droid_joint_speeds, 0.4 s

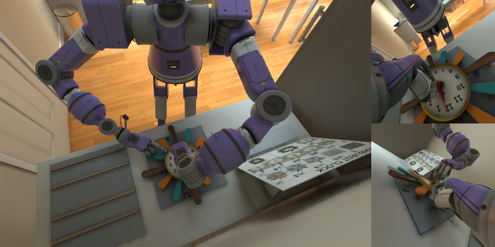R joints 40 62 -64 113 141 -12 -101, 356 -85 18, 22 48 -85, 35 78 52, 0, tips 33 78 95, 29 110 121, 5 40 64, -10 37 58. L joints 102 24 -102 82 119 -82 -107, 402 44 76, 0 0 -100, 94 35 0, 2, tips 17 -34 106, 19 -57 108, 7 -44 67, -10 -41 59. Torso joints 459. Base. Camera 625 34 785, -48 3 -88, 0 100 3

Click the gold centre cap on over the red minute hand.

[0.00, 0.00, 0.00, 0.00, 0.00, 0.00, 0.00, 1.00, 0.000, 0.000, 0.000, 0.000, 0.000, 0.000, 0.000, 0.000, 0.000, 0.000, 0.000, 0.000, -0.04, -0.03, 0.00, -0.04, -0.02, 0.02, -0.02, 1.00, 0.000, 0.000, 0.000, 0.000, 0.000, 0.000, 0.000, 0.000, 0.000, 0.000, 0.000, 0.000, 0.000, 0.000, 0.000, 0.000]
